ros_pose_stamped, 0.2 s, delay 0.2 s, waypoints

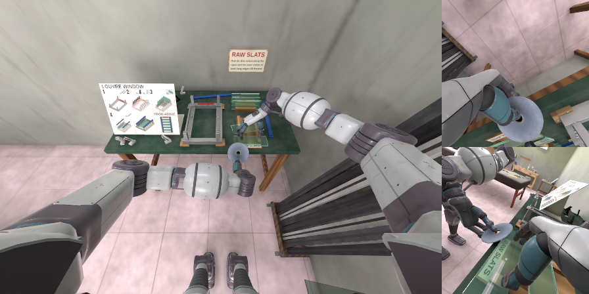R 684 -171 49, -20 0 -98, -11 99 2, 89, tips 24 0 153, 34 111 155, 10 110 152. L 563 -92 -16, 100 -1 -8, 8 9 99, 2, tips 17 -43 153, 35 -67 154, 8 -64 153. Base. Head 0 54. Camera 111 5 726, 59 0 -81, 0 -100 0
right_pose: {position: {x: 0.6841, y: -0.1708, z: 0.0488}, orientation: {x: 0.054, y: -0.993, z: -0.007, w: 0.101}}
right_gripper: {position: 0.0895}
right_thumb: {thumb_x: 0.0244, thumb_y: 0.0004, thumb_z: 0.1526}
right_index: {index_x: 0.0336, index_y: 0.1106, index_z: 0.1547}
right_middle: {middle_x: 0.0098, middle_y: 0.1099, middle_z: 0.1524}
left_pose: {position: {x: 0.5632, y: -0.0924, z: -0.0159}, orientation: {x: 0.498, y: 0.542, z: 0.453, w: 0.503}}
left_gripper: {position: 0.0022}
left_thumb: {thumb_x: 0.0172, thumb_y: -0.0431, thumb_z: 0.1533}
left_index: {index_x: 0.0346, index_y: -0.0669, index_z: 0.1539}
left_middle: {middle_x: 0.0077, middle_y: -0.0645, middle_z: 0.1533}
base: {forward: 0.0000, left: 0.0000, turn_left: 0.000}
head: {pan: 0.002, tilt: 0.951}

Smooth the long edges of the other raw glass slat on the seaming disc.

right_pose: {position: {x: 0.6806, y: -0.1748, z: 0.0220}, orientation: {x: 0.056, y: -0.992, z: -0.013, w: 0.109}}
right_gripper: {position: 0.0861}
right_thumb: {thumb_x: 0.0212, thumb_y: 0.0051, thumb_z: 0.1533}
right_index: {index_x: 0.0335, index_y: 0.1097, index_z: 0.1547}
right_middle: {middle_x: 0.0088, middle_y: 0.1110, middle_z: 0.1546}
left_pose: {position: {x: 0.5598, y: -0.1911, z: -0.0250}, orientation: {x: 0.505, y: 0.551, z: 0.451, w: 0.488}}
left_gripper: {position: 0.0000}
left_thumb: {thumb_x: 0.0257, thumb_y: -0.0777, thumb_z: 0.1398}
left_index: {index_x: 0.0312, index_y: -0.0540, index_z: 0.1489}
left_middle: {middle_x: 0.0079, middle_y: -0.0531, middle_z: 0.1466}
base: {forward: 0.0000, left: 0.0001, turn_left: 0.000}
